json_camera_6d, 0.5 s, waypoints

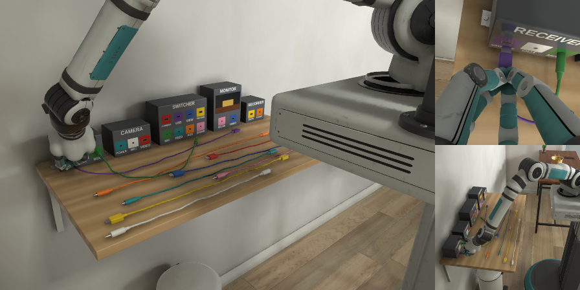R -375 39 861, -32 49 81, 93 31 18, 0, tips 0 -9 146, 6 -3 149, 8 7 147, -1 4 149, -10 -4 147. Base. Camera 1336, 1 -93 -38
{"arm": {"position": [-0.375, 0.039, 0.861], "rotation": [0.163, -0.814, 0.558, 0.934, 0.309, 0.178], "gripper": 0.000, "thumb": [0.000, -0.009, 0.146], "index": [0.006, -0.003, 0.149], "middle": [0.008, 0.007, 0.147], "ring": [-0.001, 0.004, 0.149], "little": [-0.010, -0.004, 0.147]}, "base": [0.000, 0.000, 0.000]}

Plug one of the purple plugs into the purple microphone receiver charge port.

{"arm": {"position": [-0.378, 0.038, 0.866], "rotation": [0.164, -0.808, 0.566, 0.928, 0.322, 0.189], "gripper": 0.044, "thumb": [0.000, 0.018, 0.125], "index": [-0.036, 0.012, 0.108], "middle": [-0.019, -0.025, 0.109], "ring": [0.024, -0.033, 0.108], "little": [0.027, 0.010, 0.111]}, "base": [0.000, 0.000, 0.000]}
